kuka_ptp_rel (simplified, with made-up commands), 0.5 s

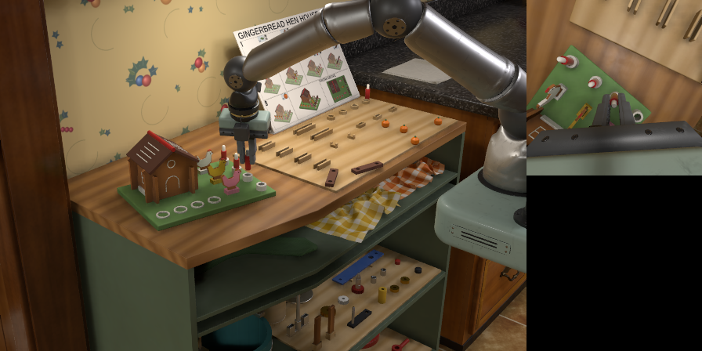R joints -56 49 -34 81 16 56 83, 562 305 69, 10 -18 -98, -87 -49 0, 13. Torso joints 533. Base. Camera -483 1436 748, 60 -68 -43, -75 -66 -1

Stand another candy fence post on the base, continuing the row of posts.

PTP_REL {A1 -0.14, A2 0.41, A3 0.11, A4 -0.41, A5 0.08, A6 0.06, A7 0.34}
GRIP(8.3)
